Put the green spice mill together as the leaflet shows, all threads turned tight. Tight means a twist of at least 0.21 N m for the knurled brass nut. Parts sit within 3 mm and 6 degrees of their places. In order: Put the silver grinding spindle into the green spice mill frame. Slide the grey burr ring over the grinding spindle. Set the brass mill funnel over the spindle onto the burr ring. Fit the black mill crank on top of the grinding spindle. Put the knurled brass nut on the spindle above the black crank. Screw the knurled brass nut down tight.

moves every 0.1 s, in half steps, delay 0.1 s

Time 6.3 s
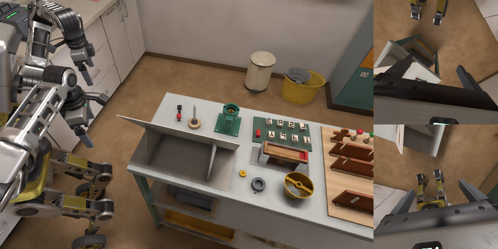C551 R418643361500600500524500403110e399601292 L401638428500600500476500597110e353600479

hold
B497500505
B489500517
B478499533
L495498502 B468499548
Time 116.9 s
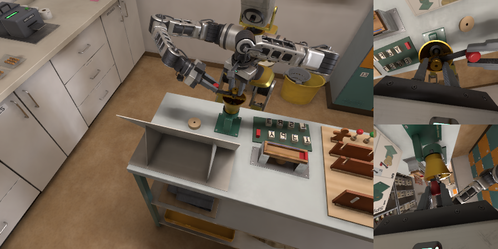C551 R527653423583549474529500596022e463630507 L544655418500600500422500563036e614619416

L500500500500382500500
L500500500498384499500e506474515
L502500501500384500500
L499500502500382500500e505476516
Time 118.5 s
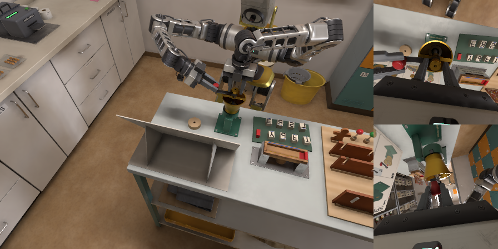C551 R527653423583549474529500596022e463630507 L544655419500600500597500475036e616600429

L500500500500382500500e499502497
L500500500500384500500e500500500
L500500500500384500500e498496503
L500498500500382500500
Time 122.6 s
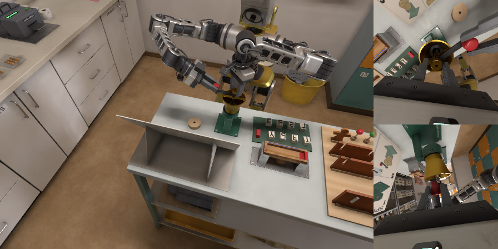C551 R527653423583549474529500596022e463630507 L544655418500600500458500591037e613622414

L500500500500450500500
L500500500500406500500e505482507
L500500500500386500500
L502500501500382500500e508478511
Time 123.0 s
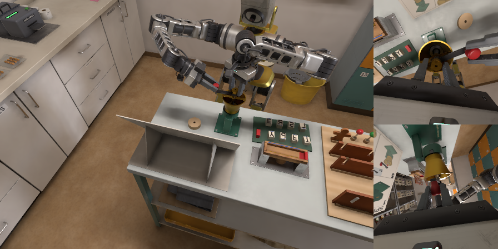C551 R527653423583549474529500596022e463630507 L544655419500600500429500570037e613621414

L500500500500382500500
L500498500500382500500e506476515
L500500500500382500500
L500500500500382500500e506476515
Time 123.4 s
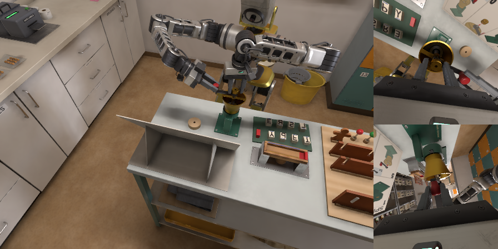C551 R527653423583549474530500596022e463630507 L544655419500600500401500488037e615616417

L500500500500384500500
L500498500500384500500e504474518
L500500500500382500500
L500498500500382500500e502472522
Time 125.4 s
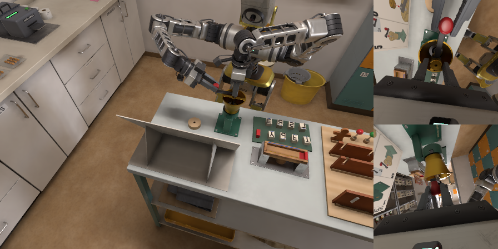C551 R527653423583549474530500596022e463630507 L544655419500600500516500599027e615598433

hold
L500500500500508500500e498498503
L500504500500550500500e500508491
L500506500500594500500
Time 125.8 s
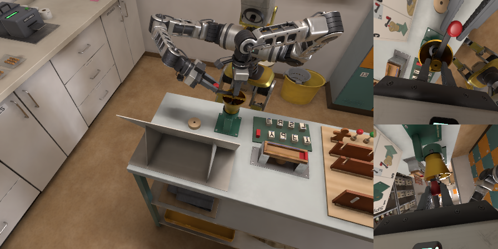C551 R527653423583549474530500596022e463630507 L544655419500600500508500600027e615597434

L501506498500614500500
L501506498501618498500e503528470
L500506500501620498500
L502506501501620498500e501528473
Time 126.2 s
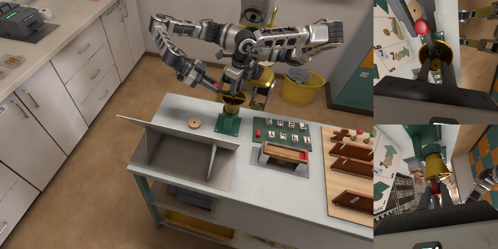C551 R527653423583549474530500596022e463630507 L544655419500600500576500565027e616602428

L503506499503620499500
L503506499503620499500e499528477
L503506499501618498500
L502506501501618498500
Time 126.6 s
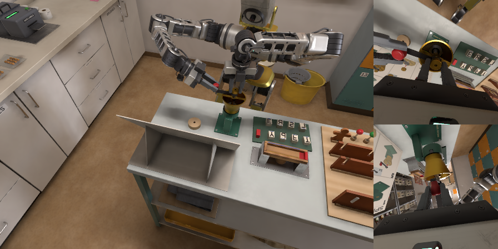C551 R527653423583549474530500596022e463630507 L544655418499600500598501481027e616608422

L503506499501620498500e496526482
L503506499501620498500
R501500503500506500500 L504506500501618498500
R502500505500510500500 L503506499501610498500e497524485
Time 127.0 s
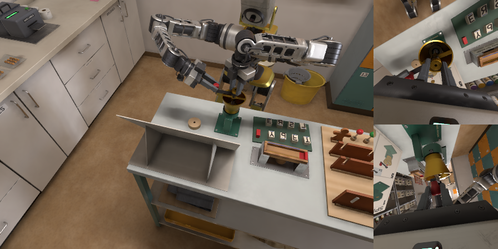C551 R527653423583549474530500596022e463630507 L544655419499600500547500412027e615613419

R501500507500512500500 L503506499500570500500
R501500507500510500500 L503506499498526499500
R500500504500506500500
R499500502500502500500
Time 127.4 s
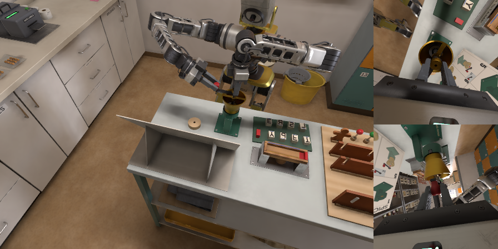C551 R527653424581549467537500593022e462629511 L544655419499600500496500400027e615616417

L503506499501500498500
hold
L503506499501504498500
L501506498501522498500
L501506498501542498500
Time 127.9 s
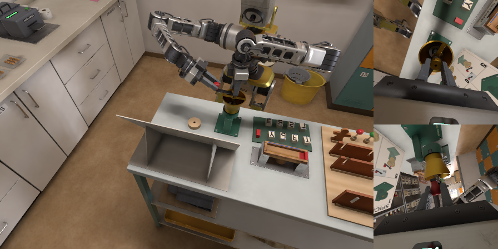C551 R527653424580549467538500592022e461629512 L544655419499600500495500400027e615617416

L503506499501550498500
L503506499501550498500
L504506497501538498500e501504498
L504506497501524498500
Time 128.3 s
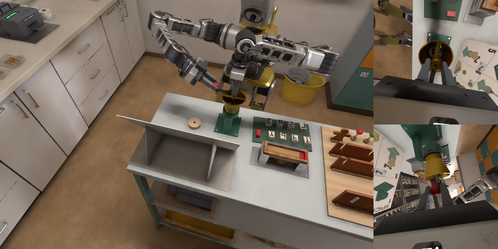C551 R527653424580549466539500592022e461629512 L544655419499600500462500408027e614619415

L504506497498518499500
L504506497498518499500
L502506497501518498500
L502506497501520498500
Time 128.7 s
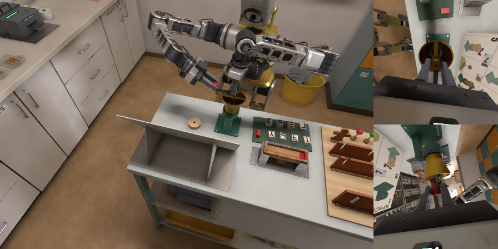C551 R527653424580549466539500592022e462629512 L544655419499600500448499415027e614619415

L503506499501532498500
L503506499498546499500
L504506497501552498500e501504498
L502506497501552498500e503492504
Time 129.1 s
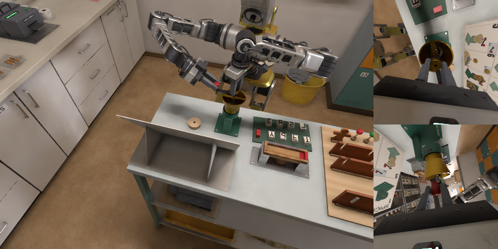C551 R527653424580549466538500592022e462629512 L544655419499600500429499430027e613621414

L502506497499552497500
L502504497498550499500
L502504497500538500500e501504498
L502504497500524500500
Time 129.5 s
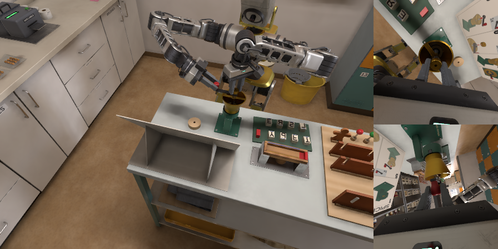C551 R527653424580549466539500592022e461629512 L544655419500600500408500462027e613621415

L502504497500518500500
L502504497501518498500
L502504497499518497500
L504504497498520499500
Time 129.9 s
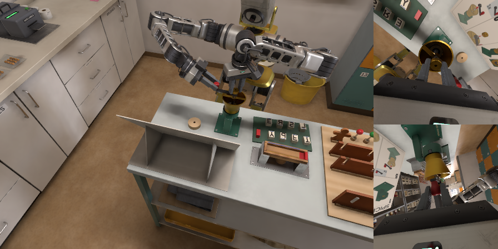C551 R527653424580549466539500592022e462629512 L544655419499600501403500477027e613621414

L504504497500532500500e505492503
L502504497501546498500
L501504498499552497500e500498500
L502504501499550497500
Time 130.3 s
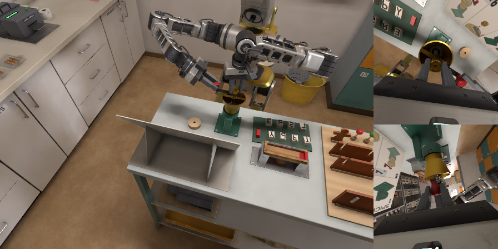C551 R527653424580549466539500592022e461629512 L544655419499600500400499500028e614620415

L502504501500538500500
L502504501500526500500
L500500500500490500500
hold
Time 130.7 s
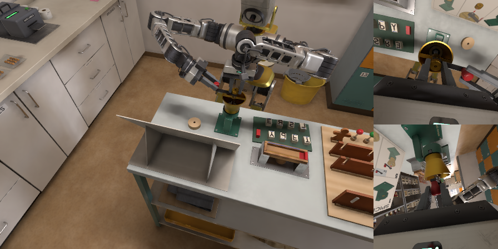C551 R527653425580549466539500592022e461629512 L544655419499600500404499528027e613621414

hold
hold
hold
L503500499500526500500e502498501
L503500499500550500500e504488505
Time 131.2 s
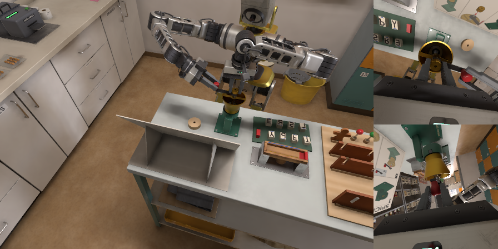C551 R527653424581549467538500592022e461629512 L544655419500600500402500521027e613621414

L502500501500538500500
R500500500500500500510 L502500501499516497510
R498500499500500500509 L502500501499506497509
hold
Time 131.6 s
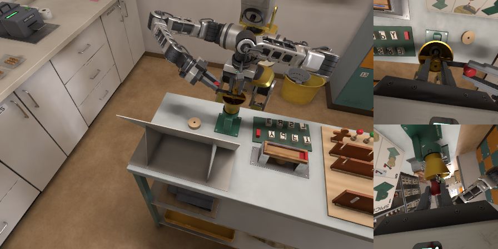C551 R527653425580549466539500592024e461629512 L544655419499600500410500543028e614620415

hold
L500500500500492500500
L500500500500450500500e505488507
L500500500500406500500
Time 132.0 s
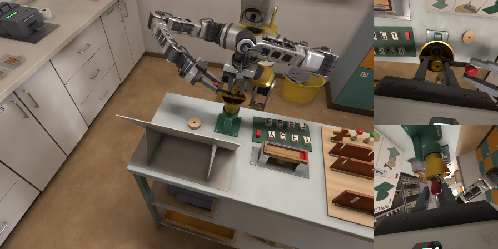C551 R527653424580549466539500592032e461629512 L544655419500600500409500541036e614620415

L500498500500386500500e507476513
R500500500500500500468 L500500500500382500500
L500500500499382502500e506474515
L500500500498390499500
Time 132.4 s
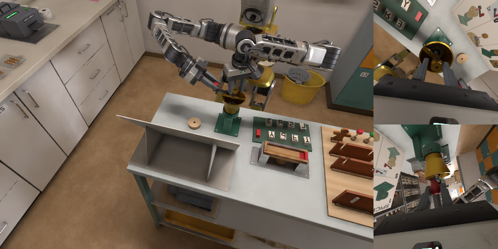C551 R527653424580549466539500592022e461629512 L544655419500600500407500464036e615615417

L500498500500432500500
L500500500500476500464
hold
hold
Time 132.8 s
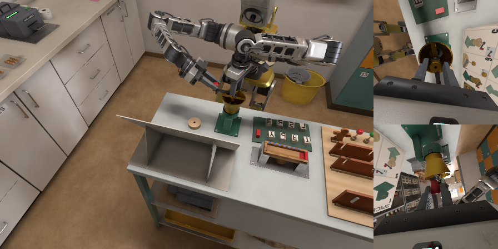C551 R527653424580549466539500592022e461629512 L544655419500600499438500422029e615612419

hold
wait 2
L500500500500530500500
L500500500500562500500e498510495
L500500500500572500500
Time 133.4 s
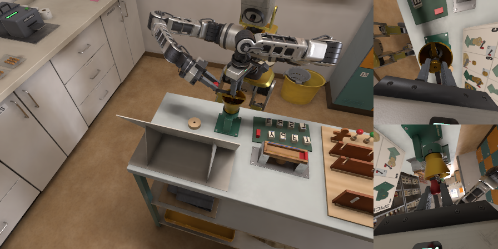C551 R527653425580549466539500592022e461629512 L544655419500600499431500428027e615613419

L502500501501572498500
R501502498500500500500 L502500501501572498500e498512492
L502500501501572498500
L502500501501572498500
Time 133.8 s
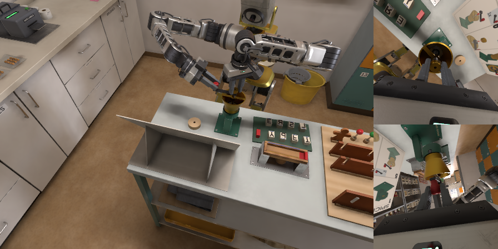C551 R527653425581549467538500592023e461629512 L544655418500600499404500474027e615615417

L503500502501568498500
L503500502501552498500e500508496
L504500500501536498500
R498502499 L504500500501528498500
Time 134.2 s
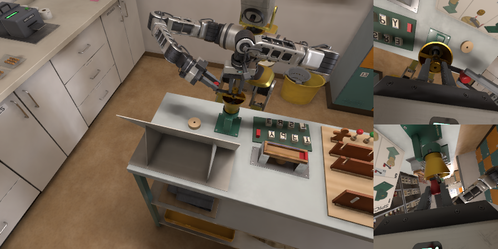C551 R527653425581549467538500592023e461629512 L544655418500600499402500520027e614618416

L504500500501526498500
L506500501501526498500
R500500500 L500500500500494500500
hold
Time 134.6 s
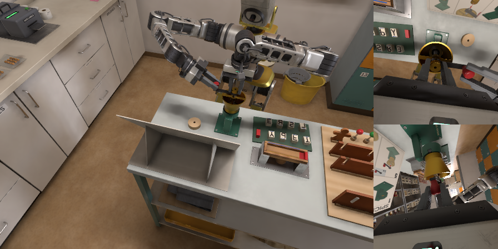C551 R528653425581549466538500592023e461629512 L544655419499600499408500538027e614619415

hold
hold
hold
L501500498500510500500
L501500498500522500500
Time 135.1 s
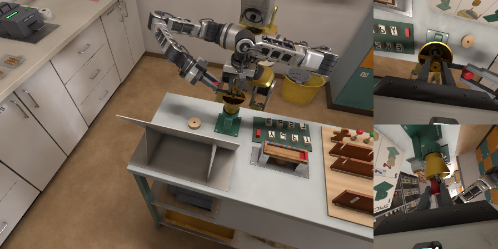C551 R527653425581549467538500592023e461629512 L544655419500600499405500533027e613619415

L502500501500530500500
L502500501500532500500e500500500
L502500501500532500500
L502500501499532497500
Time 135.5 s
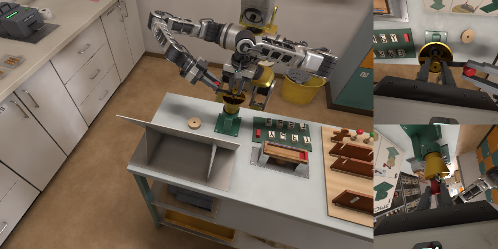C551 R528653425580549466539500592022e461628512 L544655418499600499413499549027e613620415

L502500501499520497500
L502500501500508500500
hold
hold
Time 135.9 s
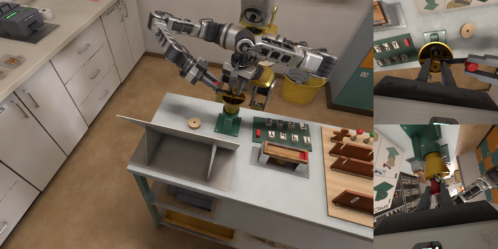C551 R528653425581549466539500592022e461629512 L544655418499600499420500560027e613621414

hold
L501500498501502498515
hold
hold
hold
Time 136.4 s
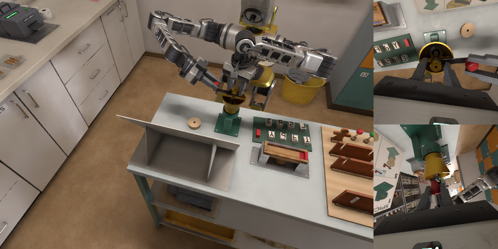C551 R528653425581549467538500592022e461629512 L544655418500600499421500561042e613621414

L499488502e501486507
L499466502e500470516
L513452501e510464519
L535448499e533462519
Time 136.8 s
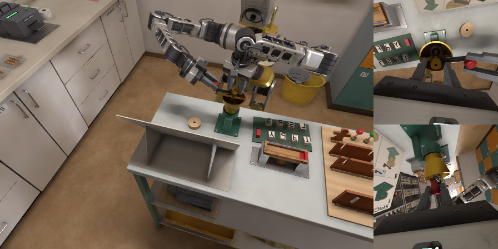C551 R528653425581549467538500592022e461628512 L544652418500600499421500561042e613618416

L556468486e554474510
L572506465e573504493
L579526446e578526484
L580520435e571530487
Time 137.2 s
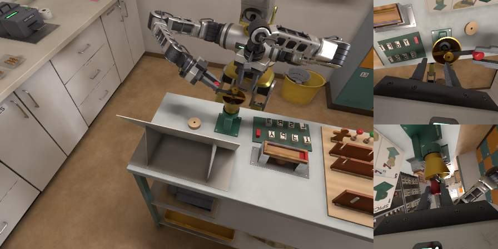C551 R528653425580549466538500592022e461628512 L555646415500600499421500561042e624614417

L571508443e559518497
L554502461e547502506
L534500480e530496508
Le513496505
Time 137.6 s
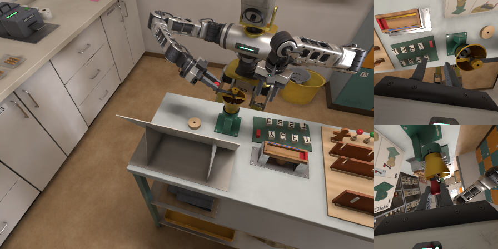C551 R528653425580549467538500592022e461628512 L570649403499600500421500561042e637617416

L501500498
hold
hold
hold
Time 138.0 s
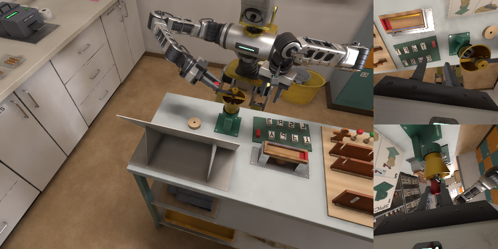C551 R528653425581549467538500592022e461628512 L572649402500600499421500561042e639617417

L500500500
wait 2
R502500497500496500500
R501498494500494500500
R501498494502492501500
R501498494501494503500
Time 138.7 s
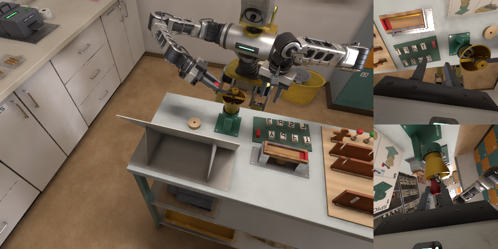C551 R528653424581549470535499594022e462629510 L572649402500600499421500561042e639617417

R502500497499496502500
hold
R498502499499500497500
R496504500500500496500
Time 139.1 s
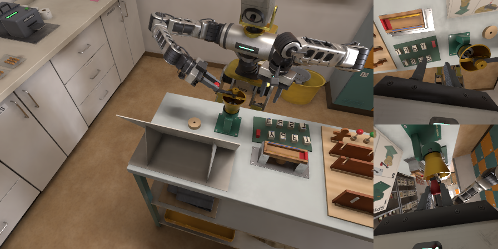C551 R528652423582550472533500595022e463629508 L572649402500600499421500561042e639617417

R496502500
R498502499501500498523
hold
R500500500
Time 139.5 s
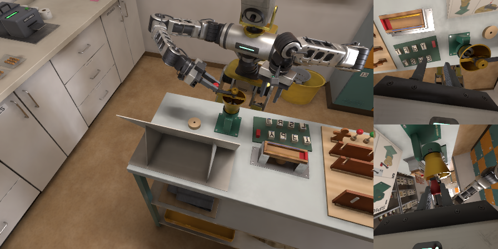C551 R527653423583548472533499595036e462630508 L572649402500600499421500561042e639617417

hold
R497498501
R484490507
R469482515
R457474519
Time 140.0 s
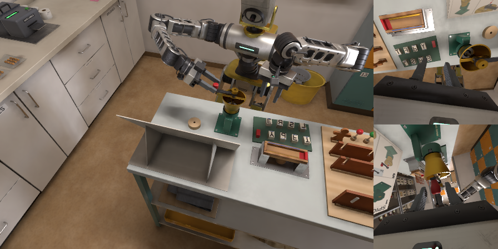C551 R526652424583548472533499595045e462630509 L572649402500600499421500561042e639617417

R452468524
R445460529
R443456532e495490534
R453464526
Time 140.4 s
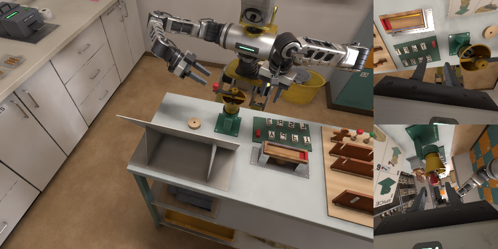C551 R515645429583548472533499595045e460630515 L572649402500600499421500561042e639617417

R469476519
R483488509500500500500
hold
hold
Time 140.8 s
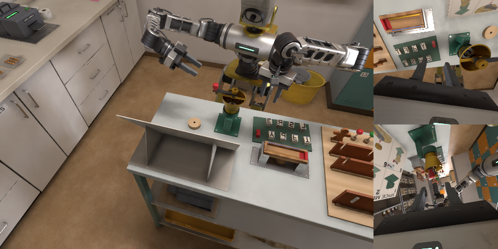C551 R507639434583548472533499594045e459629519 L572649402500600499421500561042e639617417

hold
hold
hold
hold
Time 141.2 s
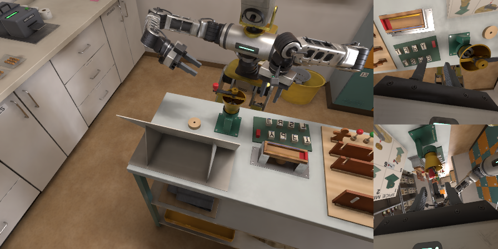C551 R507639434583548472533499594045e459629519 L572649402500600499421500561042e639617417

hold
hold
hold
hold
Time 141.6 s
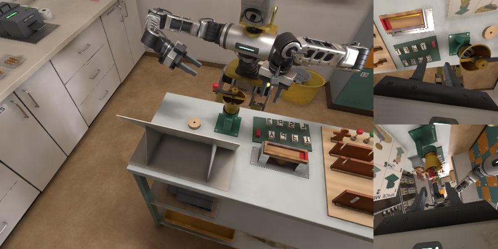C551 R507639434583548472533499594045e459629519 L572649402500600499421500561042e639617417

done
